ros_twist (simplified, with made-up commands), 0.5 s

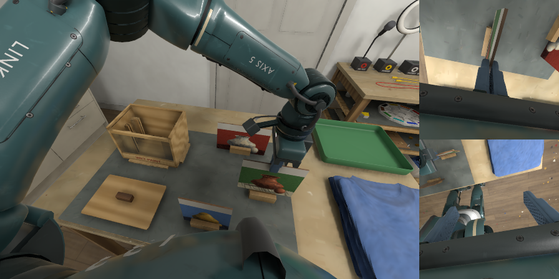R 284 -304 514, 0 0 -100, 0 -100 0, 110. L 395 -87 173, 0 0 -100, 100 0 0, 3. Base. Head 13 45. Camera 109 18 523, 69 16 -70, 22 -98 0

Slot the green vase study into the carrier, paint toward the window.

right_twist: {linear: {x: 0.000, y: 0.000, z: 0.000}, angular: {x: 0.00, y: 0.00, z: 0.00}}
right_gripper: {position: 0.110}
left_twist: {linear: {x: 0.039, y: 0.102, z: 0.176}, angular: {x: 0.00, y: 0.00, z: 0.00}}
left_gripper: {position: 0.000}
cmd_vel: {linear: {x: 0.000, y: 0.000}, angular: {z: 0.000}}
head: {pan: 0.00, tilt: 0.00}
